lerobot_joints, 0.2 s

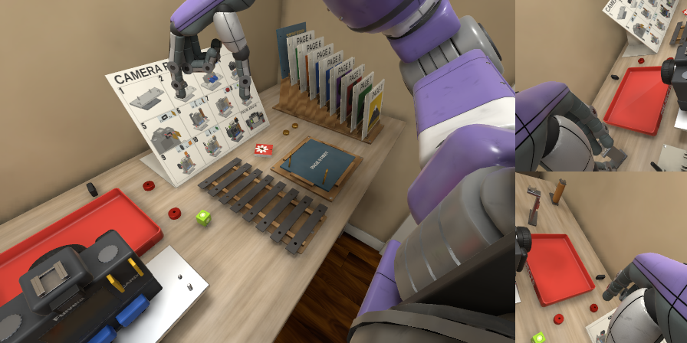R joints 122 79 -51 120 107 -88 9, 405 -261 307, 0 0 -100, 79 61 0, 53, tips 15 2 125, 15 95 126, 6 44 74, -10 40 66. L joints 148 84 -76 120 113 -86 4, 387 276 319, 0 0 -100, -77 64 0, 14, tips 15 -32 124, 23 -61 126, 7 -62 125, -10 -40 66. Torso joints 370. Base. Head -50 43. Camera 157 -64 434, 47 -56 -68, -77 -64 0
{"right_j1.pos": 121.9, "right_j2.pos": 78.7, "right_j3.pos": -50.7, "right_j4.pos": 120.2, "right_j5.pos": 106.8, "right_j6.pos": -87.6, "right_j7.pos": 9.3, "right_grip.pos": 55, "right_thumb_x.pos": 15.3, "right_thumb_y.pos": 1.6, "right_thumb_z.pos": 124.9, "right_index_x.pos": 15.1, "right_index_y.pos": 95.2, "right_index_z.pos": 125.6, "right_middle_x.pos": 6.2, "right_middle_y.pos": 43.7, "right_middle_z.pos": 74.1, "right_ring_x.pos": -9.8, "right_ring_y.pos": 40.0, "right_ring_z.pos": 66.0, "left_j1.pos": 148.1, "left_j2.pos": 83.6, "left_j3.pos": -76.4, "left_j4.pos": 119.5, "left_j5.pos": 113.3, "left_j6.pos": -85.8, "left_j7.pos": 3.5, "left_grip.pos": 15, "left_thumb_x.pos": 14.5, "left_thumb_y.pos": -32.1, "left_thumb_z.pos": 123.9, "left_index_x.pos": 23.5, "left_index_y.pos": -61.1, "left_index_z.pos": 125.5, "left_middle_x.pos": 6.5, "left_middle_y.pos": -61.6, "left_middle_z.pos": 125.2, "left_ring_x.pos": -10.0, "left_ring_y.pos": -40.3, "left_ring_z.pos": 65.8, "t1.pos": 369.5, "forward.pos": 0.0, "left.pos": 0.0, "turn_left.pos": 0.0, "pan.pos": -50.3, "tilt.pos": 42.9}

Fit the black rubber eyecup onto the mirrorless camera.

{"right_j1.pos": 119.0, "right_j2.pos": 73.0, "right_j3.pos": -53.9, "right_j4.pos": 120.3, "right_j5.pos": 96.7, "right_j6.pos": -84.4, "right_j7.pos": 17.4, "right_grip.pos": 44, "right_thumb_x.pos": 15.3, "right_thumb_y.pos": 10.2, "right_thumb_z.pos": 124.4, "right_index_x.pos": 15.1, "right_index_y.pos": 84.4, "right_index_z.pos": 125.1, "right_middle_x.pos": 6.1, "right_middle_y.pos": 43.4, "right_middle_z.pos": 73.9, "right_ring_x.pos": -9.8, "right_ring_y.pos": 40.1, "right_ring_z.pos": 66.3, "left_j1.pos": 148.1, "left_j2.pos": 83.6, "left_j3.pos": -76.4, "left_j4.pos": 119.5, "left_j5.pos": 113.3, "left_j6.pos": -85.8, "left_j7.pos": 3.5, "left_grip.pos": 15, "left_thumb_x.pos": 14.5, "left_thumb_y.pos": -32.2, "left_thumb_z.pos": 123.9, "left_index_x.pos": 22.9, "left_index_y.pos": -61.0, "left_index_z.pos": 125.6, "left_middle_x.pos": 6.6, "left_middle_y.pos": -61.7, "left_middle_z.pos": 125.2, "left_ring_x.pos": -10.0, "left_ring_y.pos": -40.3, "left_ring_z.pos": 65.8, "t1.pos": 369.5, "forward.pos": 0.0, "left.pos": 0.0, "turn_left.pos": 0.0, "pan.pos": -50.2, "tilt.pos": 42.9}
